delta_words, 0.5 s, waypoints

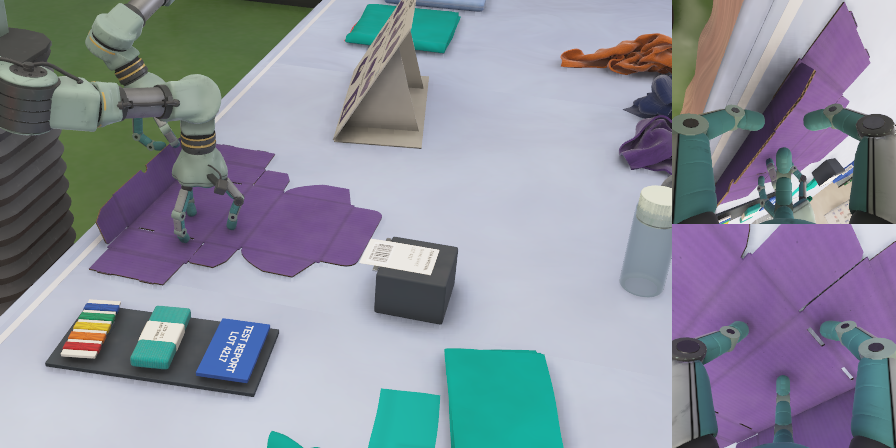R -218 838 1406, -1 100 0, -100 -1 -2, 86, tips 0 -51 146, 45 26 146, -44 24 147. L -296 792 1630, 49 87 -11, 62 -25 75, 45, tips 0 31 133, 27 -15 133, -26 -15 133. Base. Camera 1656, 1 51 86, 100 -3 0

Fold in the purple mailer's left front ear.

R left 5 down 20 near 2 ccw 1 open 4t500501500i498499502m500513501 L right 34 down 9 away 27 tipnear 1 cw 4 tipleft 1 open 1t500500500i500500500m500500500 B500500500
